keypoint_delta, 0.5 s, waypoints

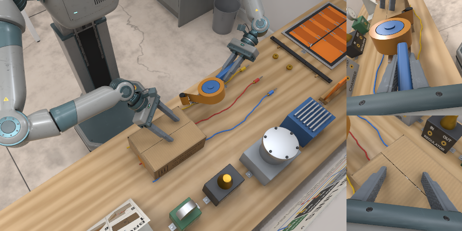R 14 932 480, 66 73 -18, -27 0 -96, 79. L 229 928 730, -57 50 -65, -59 30 75, 22. Base. Camera 1053, 1 87 50, 100 -2 0

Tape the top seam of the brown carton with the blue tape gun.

R502506499498502498496502499 L513374431557523473509517509 B500500500
